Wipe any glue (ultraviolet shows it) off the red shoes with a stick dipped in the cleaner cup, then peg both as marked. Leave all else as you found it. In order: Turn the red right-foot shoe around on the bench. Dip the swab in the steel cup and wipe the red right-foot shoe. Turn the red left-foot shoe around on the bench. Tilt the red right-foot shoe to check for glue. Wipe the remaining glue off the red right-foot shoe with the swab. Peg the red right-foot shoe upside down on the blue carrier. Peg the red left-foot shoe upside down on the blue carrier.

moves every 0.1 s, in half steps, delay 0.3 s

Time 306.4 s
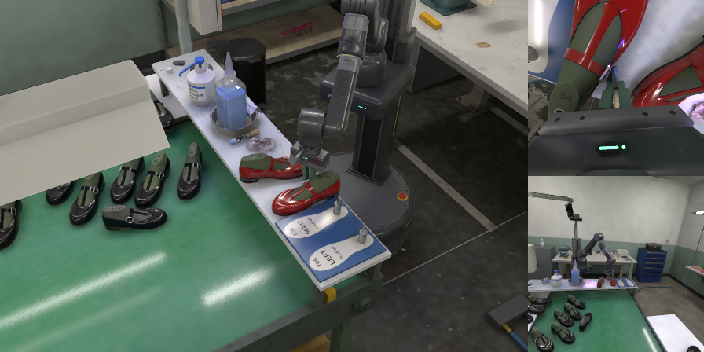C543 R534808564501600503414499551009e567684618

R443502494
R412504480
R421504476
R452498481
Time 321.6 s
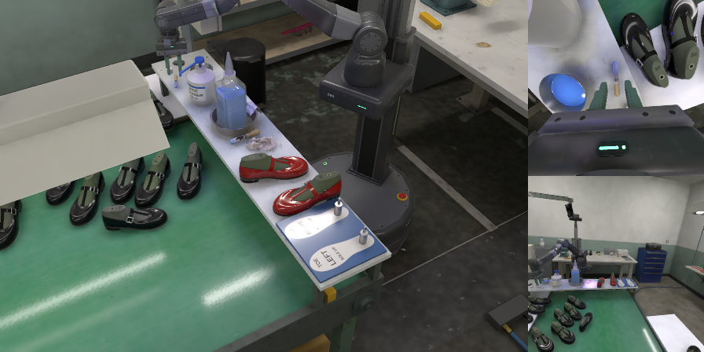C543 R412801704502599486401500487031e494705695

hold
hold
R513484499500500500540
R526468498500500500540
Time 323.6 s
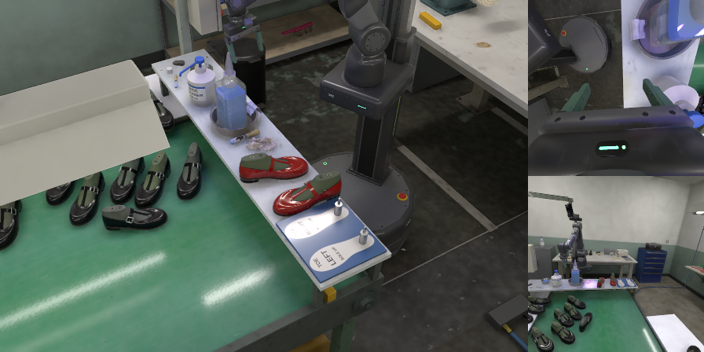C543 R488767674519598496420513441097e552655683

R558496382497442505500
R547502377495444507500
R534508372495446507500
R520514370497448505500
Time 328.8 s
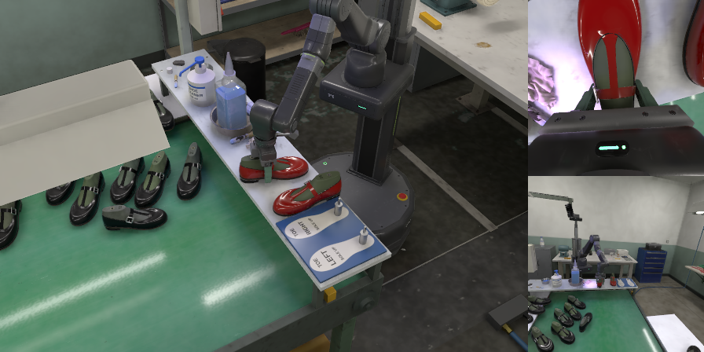C543 R499812575500600500521500402065e546688622

R502466501
R500438503497500500500
R499414504496500502500
R491396513498500506500
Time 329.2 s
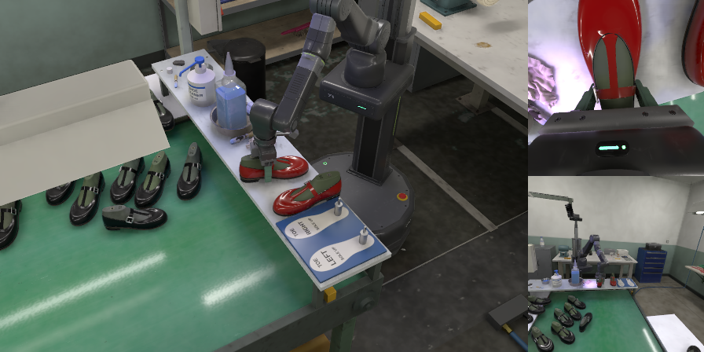C543 R499809575500600500521500402065e547687623

R480390525504498512500
R466396545519492518500
R455406561534490524500
R451422566548492526500
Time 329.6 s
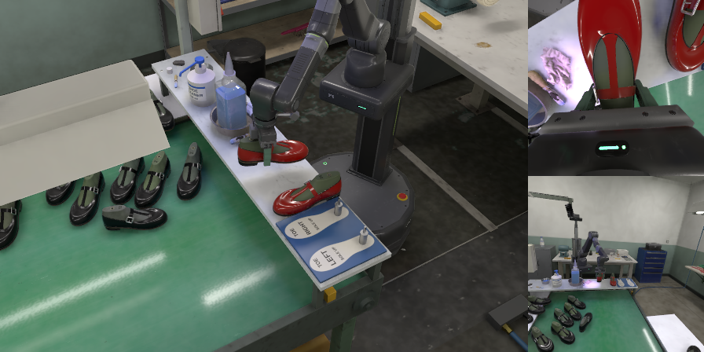C543 R496789577495600499522501402065e552676632

R453434567552494527500
R456446562555496526500
R460450560555498526500
R463452557555500529500
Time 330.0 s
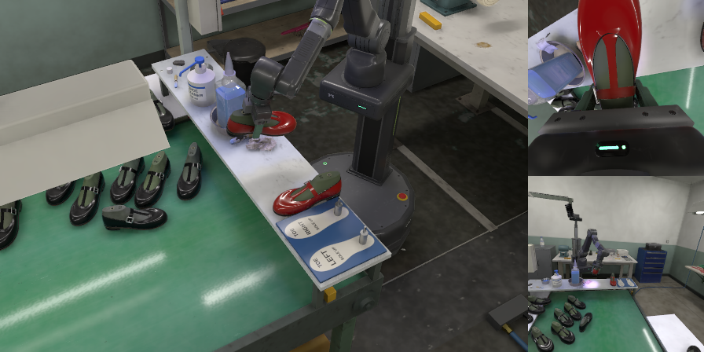C543 R486772591476593529525534410065e554673635

R464454555554502528500
R466456552554504528500
R469458547552506527500
R475464539546506525500
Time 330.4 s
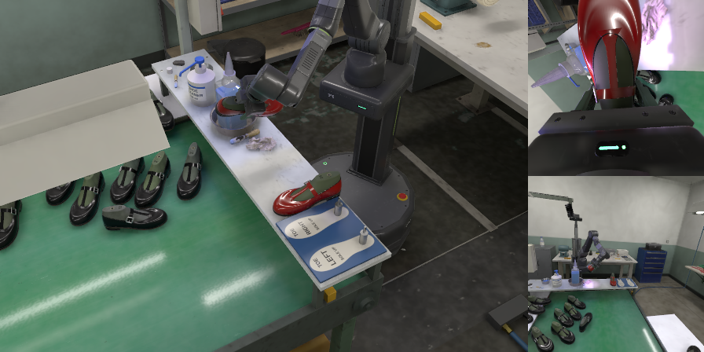C543 R478762603460568561515571431065e552678630

R481472531538506522500
R488480521528504515500
R495488511520502509500
R500492507
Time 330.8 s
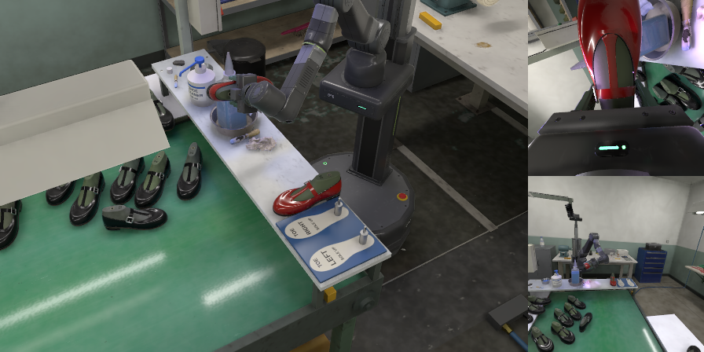C543 R472755611453536581497591458065e547685625

R502496504503500502500
hold
hold
R502498501497502505500
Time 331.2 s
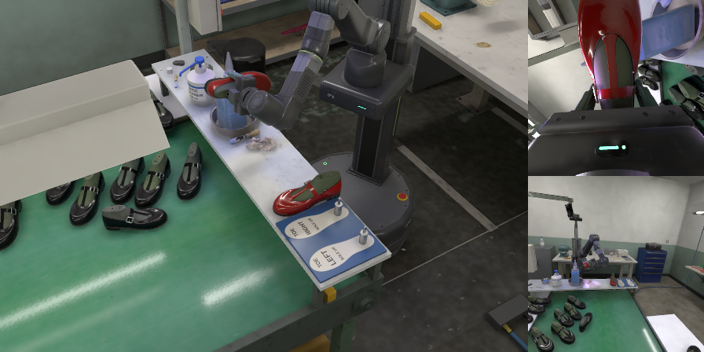C543 R471753613452526584493594467065e545687623

R503498502491506513500
R505498503484508526500
R507496505479512537500
R510496507473516549500
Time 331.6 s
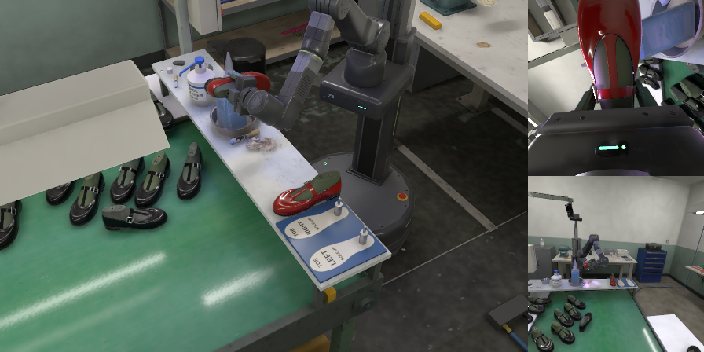C543 R471753613453526584487592464065e545687623

R514498508466520562500
R516500509459522572500
R518500510456524579500
R519500511453526584500
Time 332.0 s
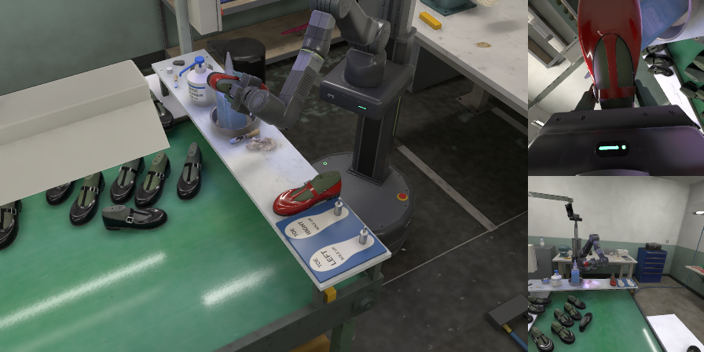C543 R473753614453526584452572450065e546686624

R520500509453528584500
R519498508451528583500
R518500510453526584500
R519500511452526586500
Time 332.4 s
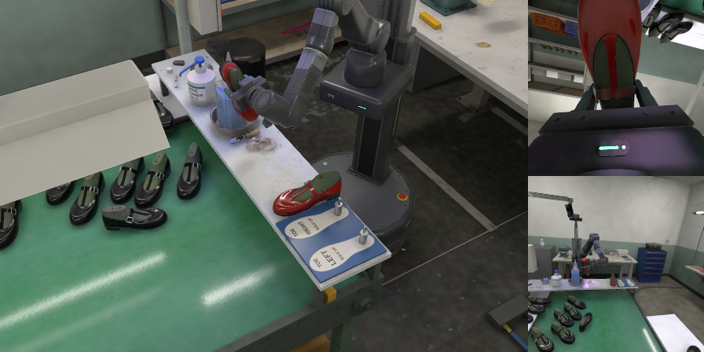C543 R476754616453526584415511449065e548685624

R519500511452526586500
R518498510452526586500
R518498510451526583500
R516500509456524577500
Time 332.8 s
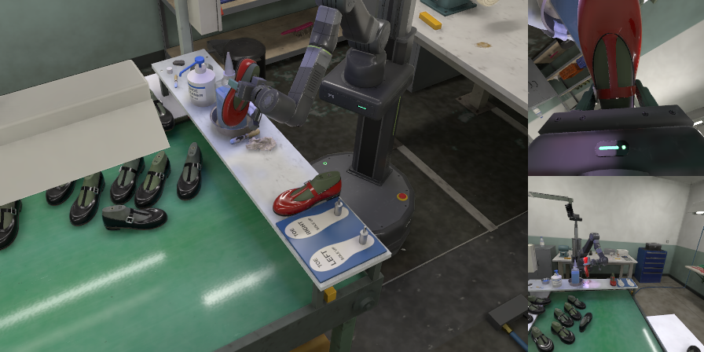C543 R480755617452526584423441474065e550683625

R514500508462522568500
R513500506468518556500
R509498504475514543500
R505496503481510531500
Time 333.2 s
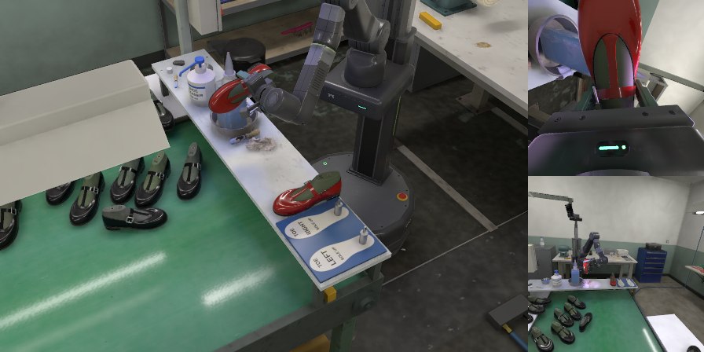C543 R483755619453525584468406510065e552681626

R503496502488506521500
R503496502495502511500
hold
R502498501499500502500
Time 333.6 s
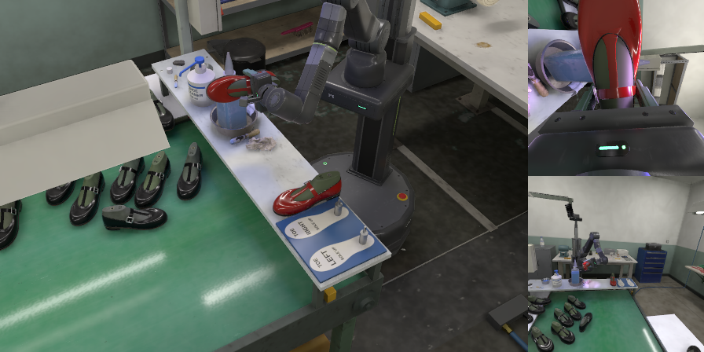C543 R484755620453526584493404526065e552681626

hold
R500496503
hold
hold
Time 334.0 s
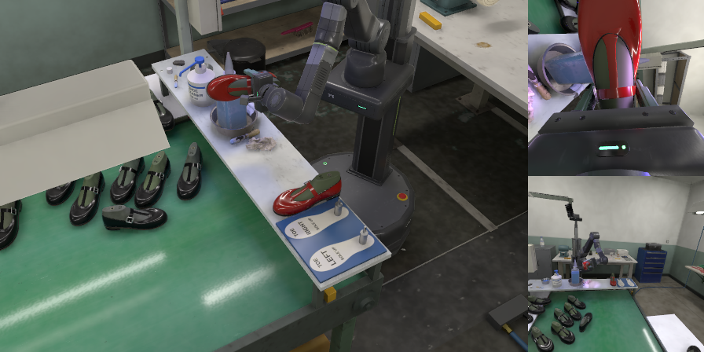C543 R484756619452526584495404527065e553681626

hold
hold
R503496502
hold
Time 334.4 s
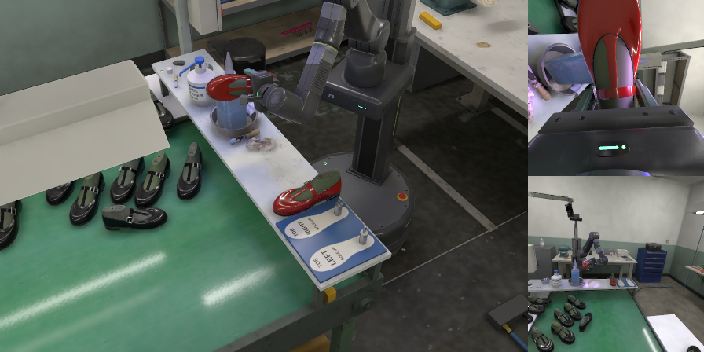C543 R484755620452526584495404527065e552681626

hold
hold
R503500500494500498500
R506504495486500492500
